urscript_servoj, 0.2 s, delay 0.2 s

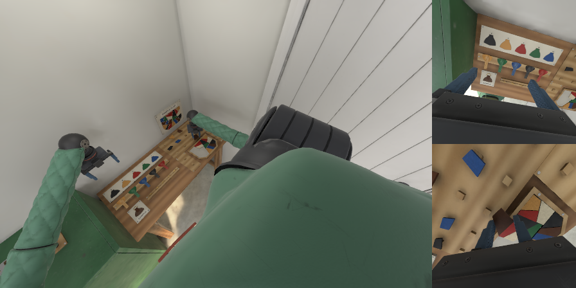R joints 5 36 -2 86 36 -89 43, 652 -594 54, 1 0 -100, -69 -73 0, 40. L joints 44 15 -54 92 44 -106 55, 762 -35 263, 0 0 -100, 0 -100 0, 110. Torso joints 945. Base. Camera 106 -67 930, 34 -50 -80, -83 -57 0
servoj([0.0822, 0.6340, -0.0369, 1.5021, 0.6271, -1.5611, 0.7481]) # right
rq_move(163) # right
servoj([0.7676, 0.2613, -0.9405, 1.6031, 0.7690, -1.8509, 0.9627]) # left
rq_move(0) # left
set_torso([0.945])
set_base([0.000, 0.000, 0.0000])

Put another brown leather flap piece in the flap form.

servoj([-0.1215, 0.6005, 0.0359, 1.7015, 0.5925, -1.5695, 0.9147]) # right
rq_move(168) # right
servoj([0.7688, 0.2597, -0.9413, 1.5979, 0.7686, -1.8495, 0.9608]) # left
set_base([0.000, 0.000, -0.0001])
